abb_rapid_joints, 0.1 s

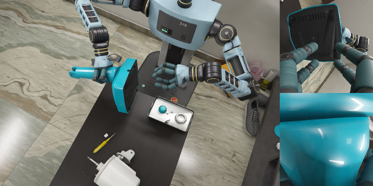R joints 114 62 -102 114 -90 45 -130, 555 -136 140, 59 49 -64, 76 -7 65, 18, tips 19 -19 109, 19 16 108, -19 10 106, -19 -9 106. L joints 56 48 -27 121 -83 64 -31, 461 57 229, 33 -87 -37, -24 -46 86, 29, tips 19 22 131, 19 -23 131, -19 -22 131, -19 22 131. Torso joints 449. Camera 1023 210 1157, -44 -17 -88, -46 89 5
T_ROB_R: MoveAbsJ [114.1,61.8,-101.9,114.4,-89.6,45.3,-129.7], vmax, fine, tool0;
T_ROB_R: g_MoveTo 18.3;
T_ROB_R: Set_thumb [18.6,-18.9,109.0];
T_ROB_R: Set_index [18.6,15.7,108.5];
T_ROB_R: Set_middle [-18.6,9.9,106.3];
T_ROB_R: Set_ring [-18.6,-8.9,106.3];
T_ROB_L: MoveAbsJ [55.9,47.9,-26.9,121.0,-82.8,63.8,-31.3], vmax, fine, tool0;
T_ROB_L: g_MoveTo 29.0;
T_ROB_L: Set_thumb [18.6,22.4,131.2];
T_ROB_L: Set_index [18.6,-22.7,131.2];
T_ROB_L: Set_middle [-18.6,-22.0,131.2];
T_ROB_L: Set_ring [-18.6,22.5,131.3];
Set_torso [449.2];

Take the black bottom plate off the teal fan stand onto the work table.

T_ROB_R: MoveAbsJ [112.1,64.0,-102.3,115.0,-88.5,43.8,-133.6], vmax, fine, tool0;
T_ROB_R: g_MoveTo 3.5;
T_ROB_R: Set_thumb [18.5,-9.3,102.9];
T_ROB_R: Set_index [18.6,0.1,94.5];
T_ROB_R: Set_middle [-18.6,-2.2,93.9];
T_ROB_R: Set_ring [-18.6,3.6,92.9];
T_ROB_L: MoveAbsJ [61.3,41.2,-35.3,119.1,-91.3,62.9,-16.8], vmax, fine, tool0;
T_ROB_L: Set_thumb [18.6,22.1,131.3];
T_ROB_L: Set_index [18.6,-22.2,131.5];
T_ROB_L: Set_middle [-18.6,-22.2,131.3];
T_ROB_L: Set_ring [-18.6,22.8,131.4];
